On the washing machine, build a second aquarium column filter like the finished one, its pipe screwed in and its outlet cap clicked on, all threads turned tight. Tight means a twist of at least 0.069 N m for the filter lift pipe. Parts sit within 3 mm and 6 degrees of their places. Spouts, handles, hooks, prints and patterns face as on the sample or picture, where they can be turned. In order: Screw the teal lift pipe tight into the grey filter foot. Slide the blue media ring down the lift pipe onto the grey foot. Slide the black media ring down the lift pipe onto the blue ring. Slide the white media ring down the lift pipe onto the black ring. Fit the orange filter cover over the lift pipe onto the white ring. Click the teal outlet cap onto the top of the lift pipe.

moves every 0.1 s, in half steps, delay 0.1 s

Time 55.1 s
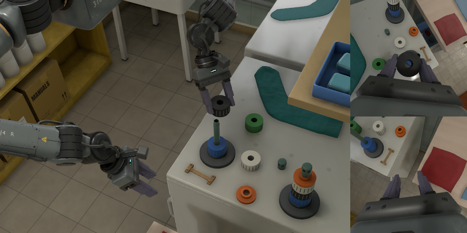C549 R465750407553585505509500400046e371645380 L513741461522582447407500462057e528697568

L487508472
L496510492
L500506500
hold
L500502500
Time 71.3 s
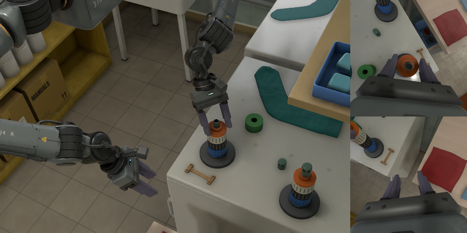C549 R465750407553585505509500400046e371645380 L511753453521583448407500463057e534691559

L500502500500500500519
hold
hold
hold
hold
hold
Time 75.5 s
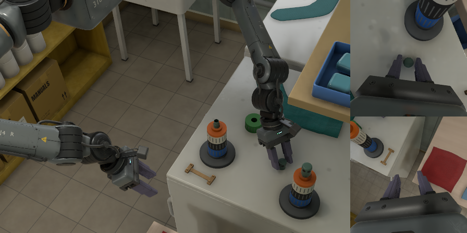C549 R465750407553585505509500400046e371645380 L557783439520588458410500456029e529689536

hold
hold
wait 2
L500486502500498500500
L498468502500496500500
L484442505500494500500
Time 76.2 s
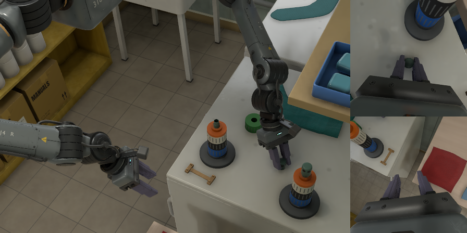C549 R465750407553585505509500400046e371645380 L557782440521588458410500456024e530689537

L464426509500492500500e518496541
L443424518500490500500
L427432525500488500500
L419434527502488500500
L417434525502490502500
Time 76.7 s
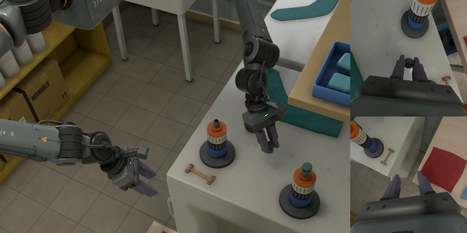C549 R465750407553585505509500400046e371645380 L546764443525588459414500448024e534689548

L417436525500490502500
L419438525500488500500
L429444523502490500500
L437450517502492500500e498488456
L441456514500492500500e534432441
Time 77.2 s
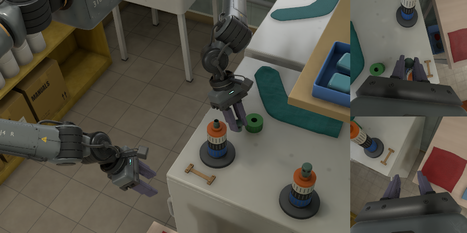C549 R465750407553585505509500400046e371645380 L524746451528588462420500440024e530693548

L441470516502492500500e551394432
L449488520502492502500e535398435
L471506515e517438463
L490514506e505474486
L500508500502500500500
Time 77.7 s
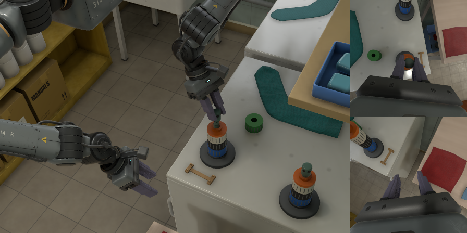C549 R465750407553585505509500400046e371645380 L511740455531588463424500435024e539673534

hold
hold
hold
L500506500
L500512500e504492500
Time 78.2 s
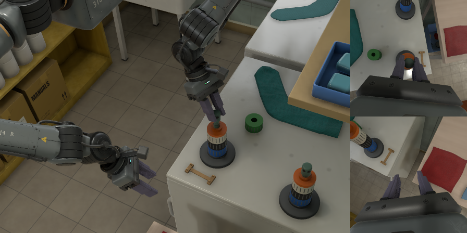C549 R465750407553585505509500400046e371645380 L511741455531588464424500435024e539672533

L500518500e504488498
L500520500e504492500
L498522502e500500502
L500520502
L500520504
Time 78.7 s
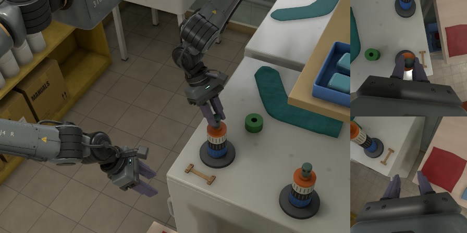C549 R465750407553585505509500400046e371645380 L511746455531588464424500435024e539670533

L498522504
L498522504
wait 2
L498516502
L498510502
L500504502e502494496
L500498502e504486492
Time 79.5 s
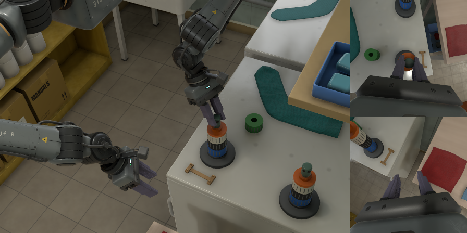C549 R465750407553585505509500400046e371645380 L510746455531588463424500435024e539671533

Le502488492
hold
L500498500
hold
L500498500500500500526
hold
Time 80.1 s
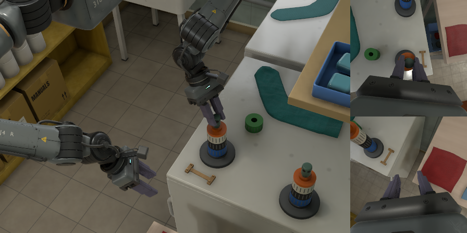C549 R465750407553585505509500400046e371645380 L510746455530588464424500435024e540669532

hold
hold
hold
hold
L500498500
L496486506e504476490
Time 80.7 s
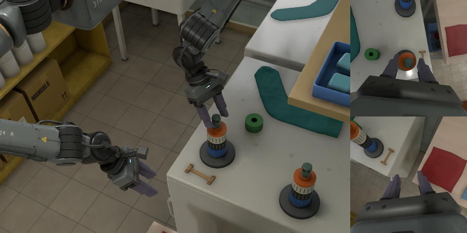C549 R465750407553585505509500400046e371645380 L510745455530588464424499435050e540669532

L488470512e507454480
L483448529e511426476
L480434549e511396476
L487434567e514382489
L493446576502500500500e512384500
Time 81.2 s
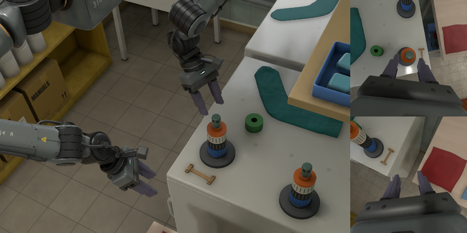C549 R465750407553585505509500400046e371645380 L507735461531588463424499435050e542652528

L497464564e504410502
L498478540e498438500
L499490520e498468500
Le498486498
hold
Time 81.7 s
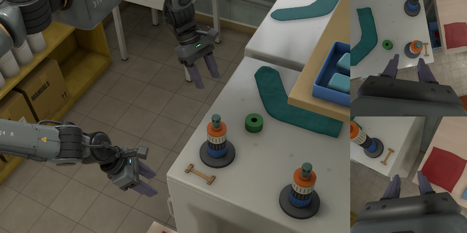C549 R465750407553585505509500400046e371645380 L506726475531588464424500435050e544632528

hold
hold
L498500500
hold
hold
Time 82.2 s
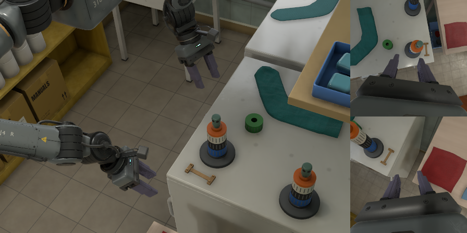C549 R465750407553585505509500400046e371645380 L506726475531588464424500435050e543631528

hold
hold
hold
hold
hold
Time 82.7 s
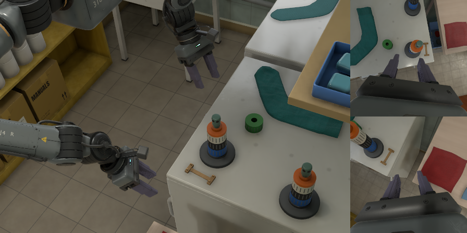C549 R465750407553585505509500400046e371645380 L506726475531588464424500435050e543631528

done
